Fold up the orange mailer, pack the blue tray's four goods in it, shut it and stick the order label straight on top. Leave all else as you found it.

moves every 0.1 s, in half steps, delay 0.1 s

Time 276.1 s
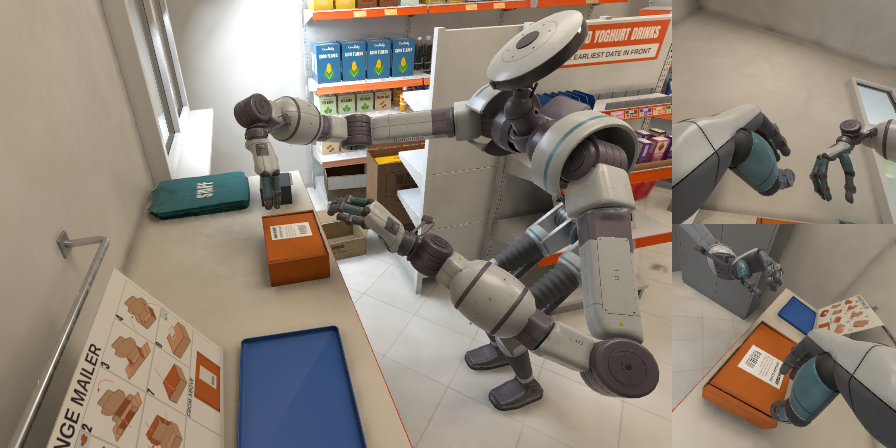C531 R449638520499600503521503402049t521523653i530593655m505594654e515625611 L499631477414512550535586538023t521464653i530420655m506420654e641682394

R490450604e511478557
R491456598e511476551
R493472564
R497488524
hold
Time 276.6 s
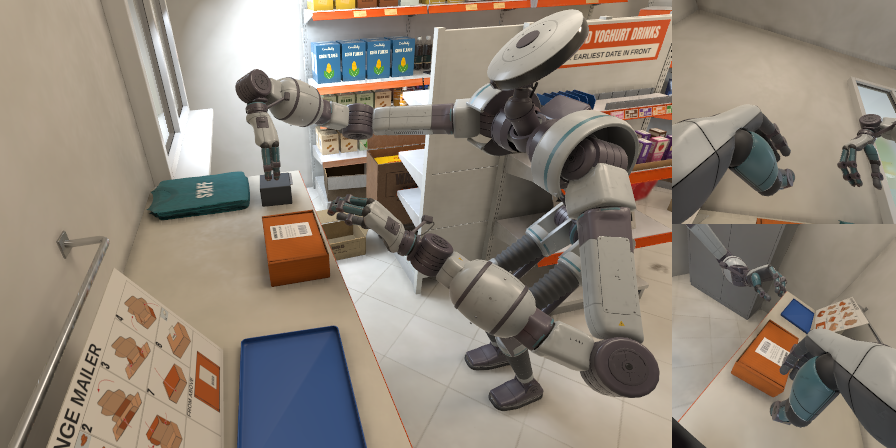C531 R448628542500600503521503402050t521523653i530593655m505594655e517620625 L500631477414512550534586538023t521464653i530420655m506420654e641682394

hold
hold
hold
hold
hold
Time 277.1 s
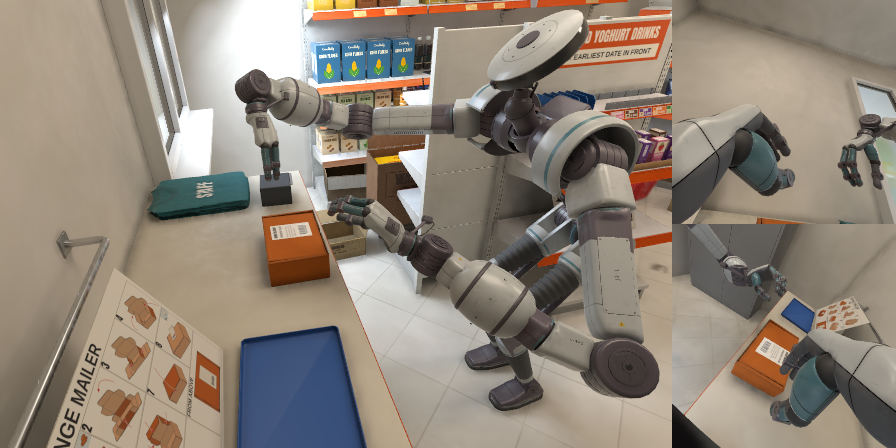C531 R447628541500600503521503402050t521523653i530593655m505594655e517619625 L499631477414512550534586539023t521464653i530420655m506420654e641682394

hold
hold
hold
hold
hold
hold
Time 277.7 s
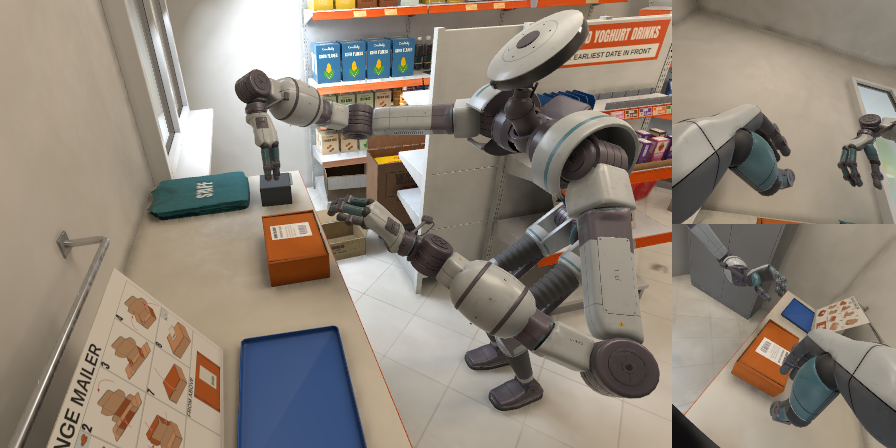C531 R447628541500600503521503402050t521523653i530593655m505594655e517619625 L499631477414512550534586539023t521464653i530420655m506420654e641682394

hold
hold
hold
hold
hold
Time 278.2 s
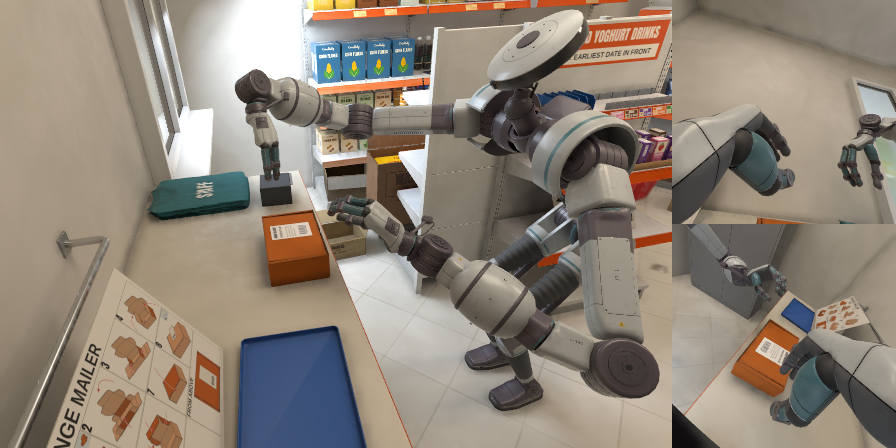C531 R447628541500600503521503402050t521523653i530593655m505594655e517619625 L499631477414512550534586539023t521464653i530420655m506420654e641682394

done
